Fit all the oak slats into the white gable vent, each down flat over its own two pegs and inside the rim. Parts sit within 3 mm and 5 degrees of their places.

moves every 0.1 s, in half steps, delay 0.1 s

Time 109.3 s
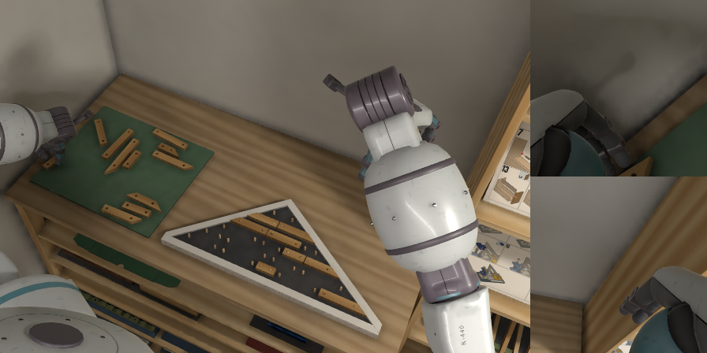C551 R567705433500600501578499562119t521486652i530630654m506630655e578710323 L353839542500600500582500442024t521464653i534419655m509419655e323728440

hold
Lt500501500
hold
hold
Lt500496500i500505500m500504500
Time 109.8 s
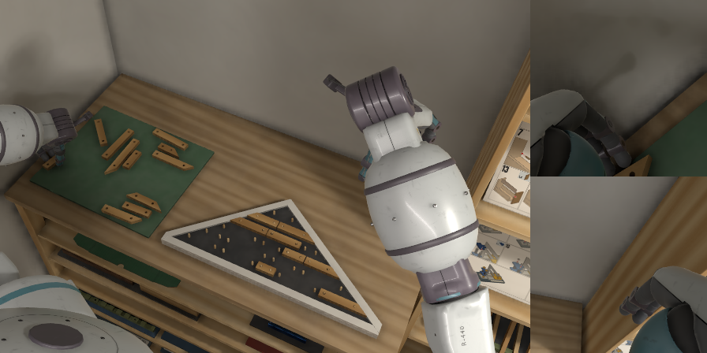C551 R567705433500600501578499562119t521486652i530630654m506630655e578710323 L353840542500600500582500442024t522465653i534419655m509419655e324728440

L502500501t500495500i500506500m500506500
Li500506500m500506500
Lt500499499i500502499m500501499
Lt500496499i499502499m500501499
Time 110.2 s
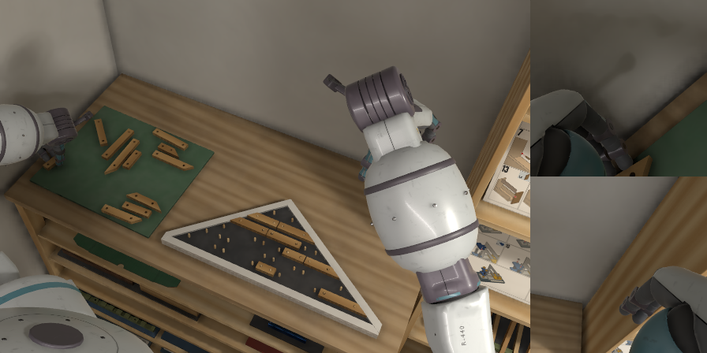C551 R567705433500600501578499562119t521486652i530630654m506630655e578710323 L354840542500600500582500442019t521463654i534424655m509423655e324728440

L500500500
L500494500m500502499
L500488500t501495499
L500478500
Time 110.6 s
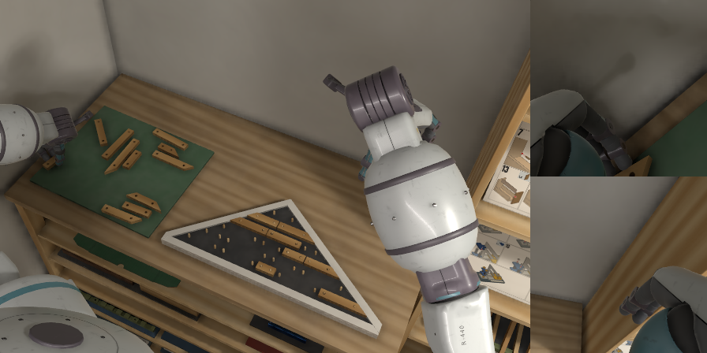C551 R567705433500600501578499562119t521486652i530630654m506630655e578710323 L354839542500600500582500442019t521463653i533424655m509423654e323728439

L500468500
L505458495500508500500e482494483
L515452490500516500500e472492472
L529460483500530500500
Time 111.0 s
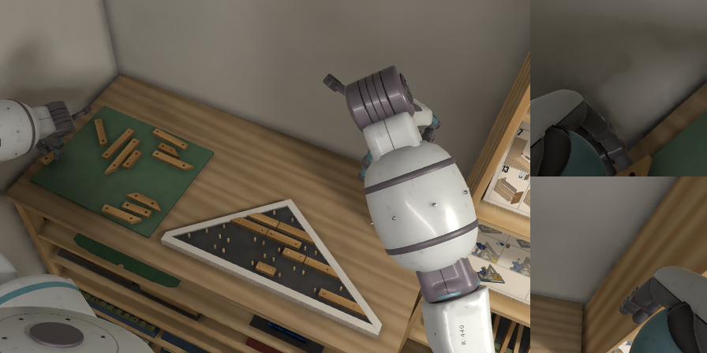C551 R567705433500600501578499562119t521486652i530630654m506630655e578710323 L355832541500600500579500439018t522463653i533424655m509423654e321727437

L539470478498542499500
L549482472498554499500
L554488469499560498500
L558492468499562498500
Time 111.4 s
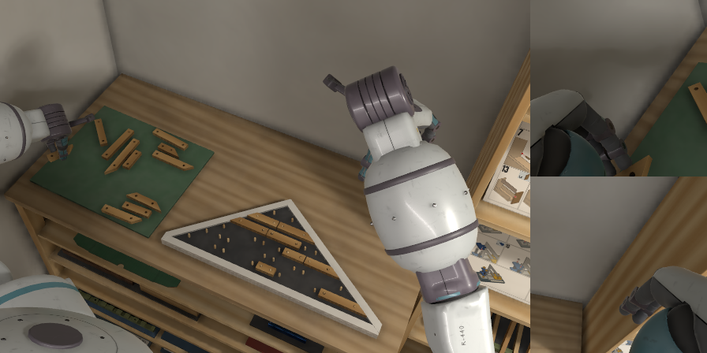C551 R567705433500600501578499562119t521486652i530630654m506630655e578710323 L364826536499600500555500416018t522463653i533424655m509423654e315723431

L559494466499564498500
L556496468501564498500e482486474
L556498468501564498500e484490477
L559500466499562498500
